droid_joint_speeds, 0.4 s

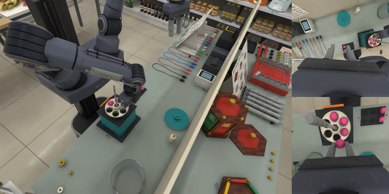R joints 4 40 28 100 -34 67 -136, 414 -107 233, -21 1 -98, 1 100 0, 30. L joints -16 11 1 83 -19 80 -3, 463 194 483, 19 -7 -98, -34 -94 0, 37. Torso joints 582. Base. Camera 690 -444 865, -28 53 -80, 84 54 7

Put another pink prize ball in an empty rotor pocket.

[0.09, 0.04, -0.07, 0.17, -0.11, -0.23, -0.01, 1.00, 0.00, 0.00, 0.00, 0.00, 0.00, 0.00, 0.00, 0.66, 0.000, 0.000, 0.000, 0.000]
